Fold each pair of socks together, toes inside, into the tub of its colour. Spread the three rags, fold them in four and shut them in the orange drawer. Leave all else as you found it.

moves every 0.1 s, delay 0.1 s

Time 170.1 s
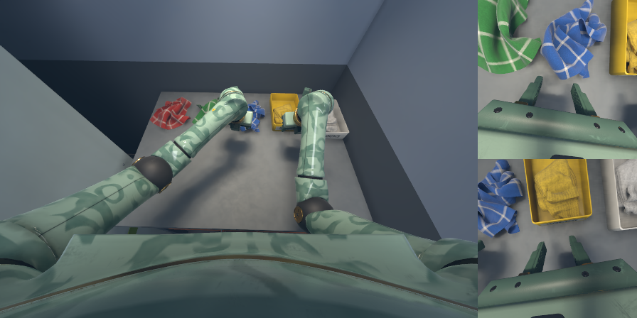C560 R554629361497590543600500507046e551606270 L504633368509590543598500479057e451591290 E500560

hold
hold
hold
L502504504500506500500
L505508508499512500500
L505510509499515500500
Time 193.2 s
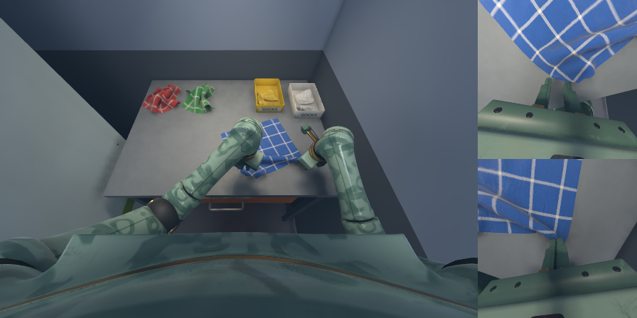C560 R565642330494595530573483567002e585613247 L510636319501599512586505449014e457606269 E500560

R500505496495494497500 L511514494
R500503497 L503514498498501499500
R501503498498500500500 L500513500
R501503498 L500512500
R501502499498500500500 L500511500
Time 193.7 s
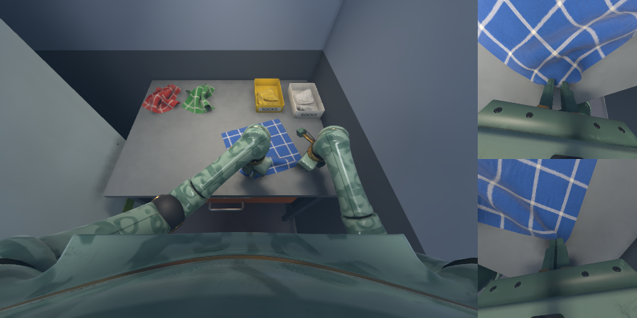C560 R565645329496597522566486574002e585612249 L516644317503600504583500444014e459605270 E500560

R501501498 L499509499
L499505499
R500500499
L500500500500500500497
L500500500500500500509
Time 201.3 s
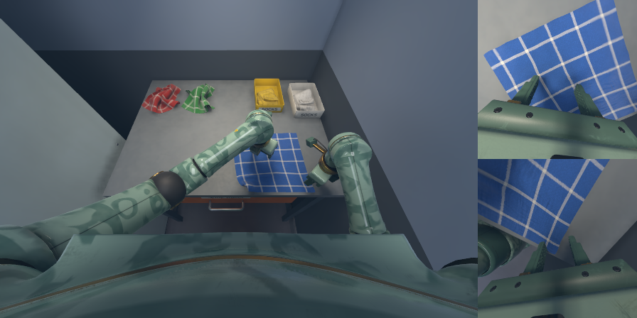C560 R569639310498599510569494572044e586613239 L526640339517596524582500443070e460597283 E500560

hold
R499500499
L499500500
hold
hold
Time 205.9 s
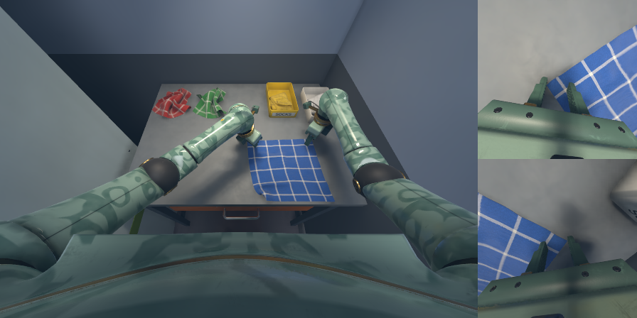C560 R581648360500600500568500573040e587592287 L517647356523594525573500432040e456592289 E500560

hold
R499503498500500500492 L501502499500500500492
R498503497500500500490 L502502498500500500490
R497503496500500500494 L502502497500500501494
R497503496500500500490 L503502497500500501490
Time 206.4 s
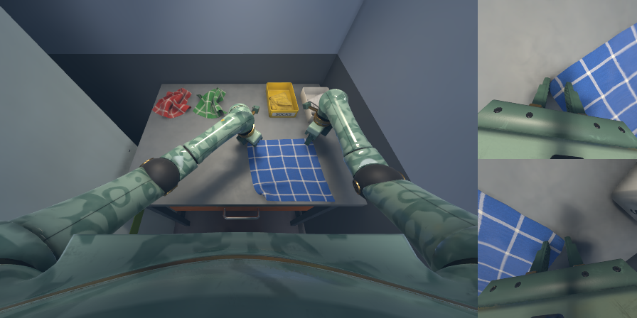C560 R581648359500600500568500573026e587593287 L518647356524594525573500432026e456592289 E500560

R497503496 L503502497
R498503496499500499492 L503502497500500500493
R497503496 L503502496
R497503496500500500494 L502502496500500500494
R497503496500500500494 L503502496500500500494
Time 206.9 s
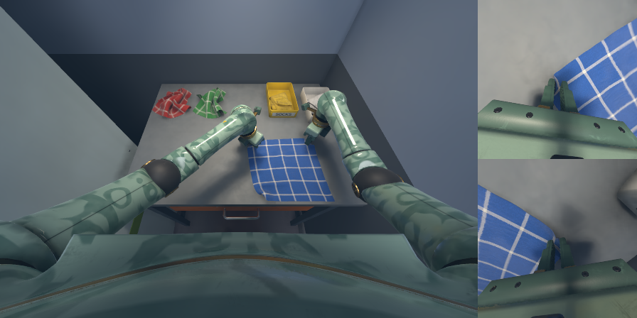C560 R579648358500600500568500573003e586594285 L520647354524594525573500432003e456592288 E500560

R498503496 L502502497500500501495
R499503497499500500495
L501502498499500500500
R500503498
L500502499
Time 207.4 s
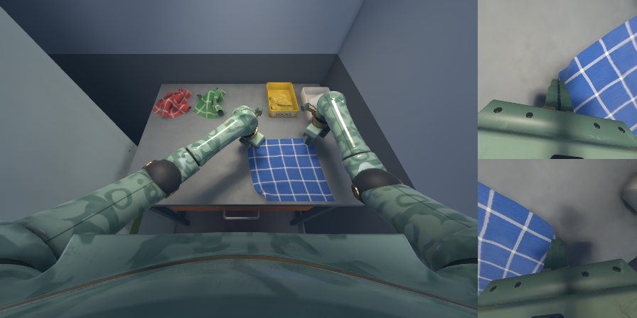C560 R578648357500600500568500573000e587595284 L520647354523594525573500432002e457593288 E500560

hold
hold
R499487497502496499500 L501488497502505503500
R498473495503493498500 L501475495503510506500
R499476496503495498500 L501478495502508505500
R500490497501498499500 L500491497
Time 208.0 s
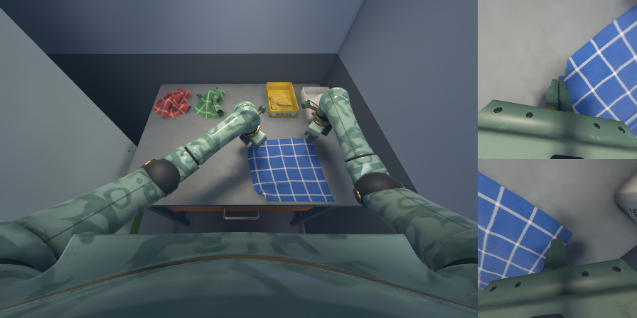C560 R578641355501600504563496577000e587596282 L520641352521594526567506426002e456592288 E500560

hold
hold
L500499500
L500499500501500500500
R500499500 L500498499
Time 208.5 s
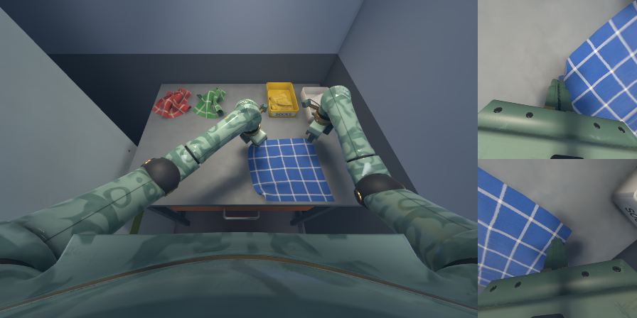C560 R578640355502600504563496578000e588596281 L521640352520594526566506425002e456592289 E500560

R500499500 L500499499
hold
hold
hold
R499500503499502501524
R497501506498503501540
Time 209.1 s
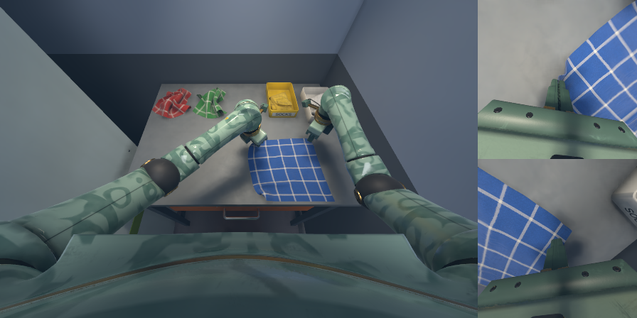C560 R578640355502600504563496578000e588596281 L521640352520594526566507425002e456592289 E500560

R497503505497504501540
R498506503498504501521
R499511501499502501500
R500515500
R500513500
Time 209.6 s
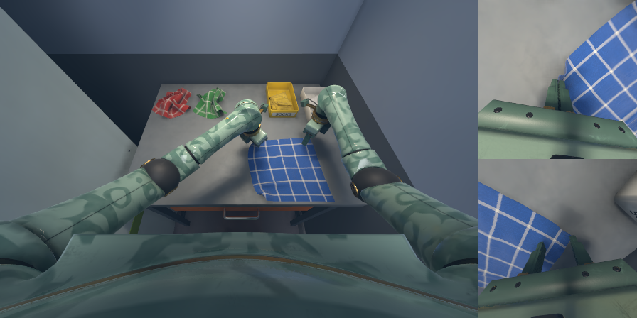C560 R577644357500600500567500574048e586594285 L521640352520594526566507425002e456592289 E500560

R500509500
R500506499
R500504499
hold
hold
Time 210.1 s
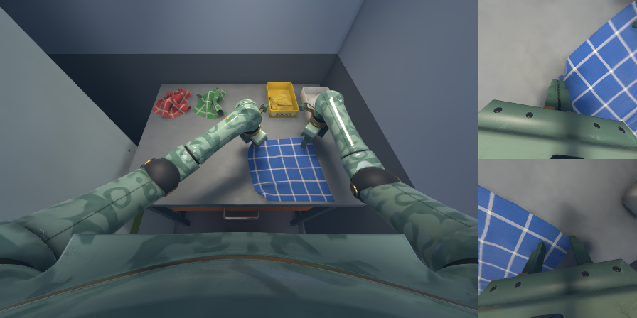C560 R577648358500600500567500574048e586594285 L521640352520594526566507425002e456592289 E500560

hold
R499501498500500500490
R498501497500500500490
R497501496500500500490
R497501496
R497501496
R497501496500500500490
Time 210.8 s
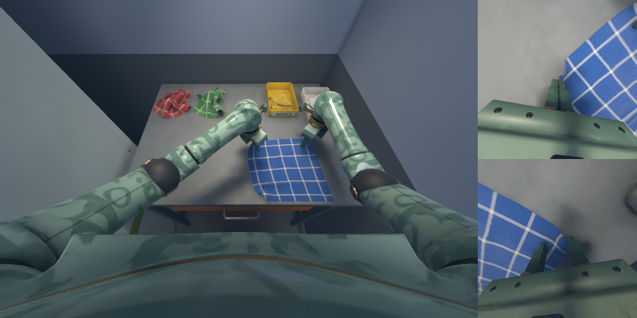C560 R576648356500600500567500574038e586595284 L521640352520594526566507425002e456592289 E500560

R497501496499500500490
R497501496499500500490
R497501496500500500490
R497501496500500500491
R497501496500500500491
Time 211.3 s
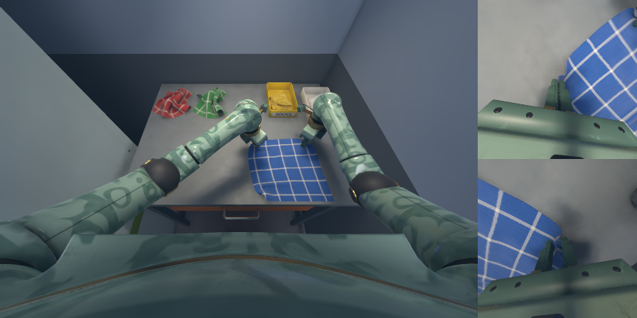C560 R575648355500600500567500574019e585596283 L521640352520594526566507425002e456592289 E500560

R497501497500500500495
R498501497500500500495
hold
hold
hold
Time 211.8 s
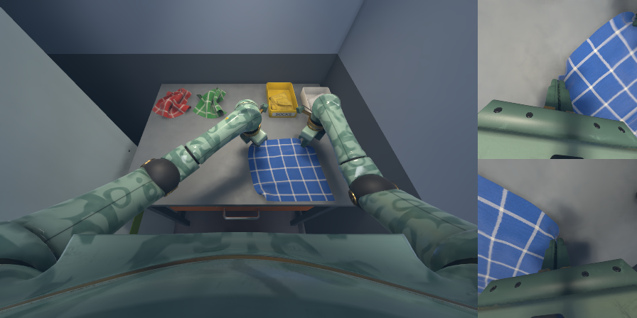C560 R574648354500600501567500574003e585597281 L521640352520594526566507425002e456592289 E500560

hold
R500482498503495498500 L501496497501505503500
R501464496507490497500 L501492494503509506500
R501465494507490498500 L502489492504511507500
R501477493505493498500 L501489492504511506500
R502487493504494498500 L501490494503510506500
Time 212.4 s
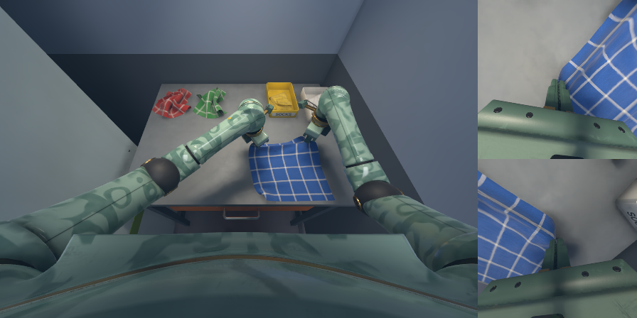C560 R574637352502600509558491581003e588599278 L521637350516595528556515418002e456592289 E500560

R502490493504494499500 L501490494503510506500
R503492492504495499500 L502490492503510506500
R504492492504495499500 L502491491503510507500
R503493492504494499500e505505489 L502492491504510507500
R503492492504494498500 L502492491504511507500
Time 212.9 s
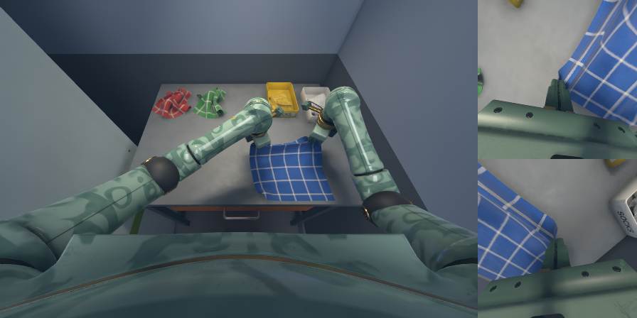C560 R575632348503598517550484585003e592601273 L522632346511594531537525411002e456591289 E500560

R503492490504494498500 L502492490504512507500
R503492489505493498500 L503492489504512507500
R503493489505493499500 L503493488504512507500
R504494490504494499500 L503494488504511507500
R502496493502496499500 L501496492502507505500
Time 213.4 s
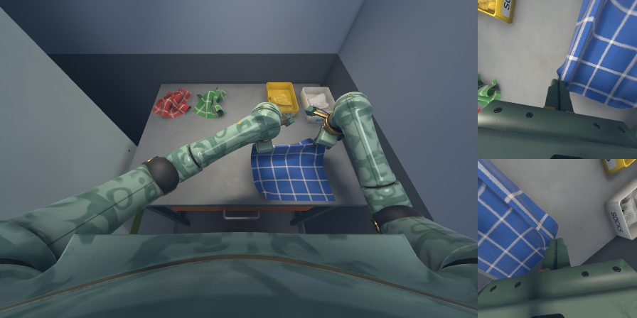C560 R577628343504596526539475589003e597602265 L523628340506593537514536408002e456591289 E500560

hold
hold
R500500500
hold
hold
hold
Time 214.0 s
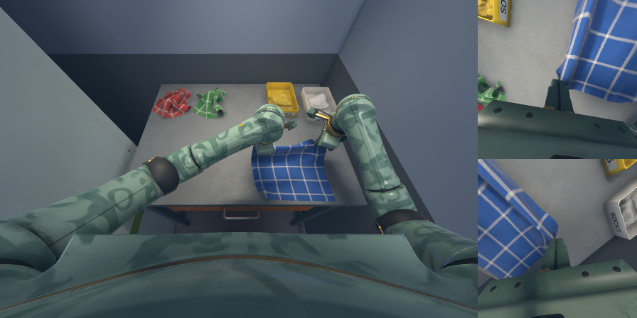C560 R578627342504596527536473589003e598602263 L524627339505593537509537407002e457591289 E500560

B492501500
B478502500
L500498497 B462503500
B452504500
R500498497501500500500 B447504500
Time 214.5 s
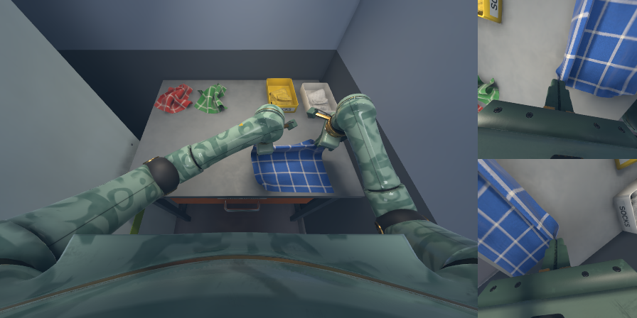C560 R578628341504596527536474589003e599602266 L524628339505593537509536407002e457591291 E500560

B450504500
B460503500
B474502500
hold
hold
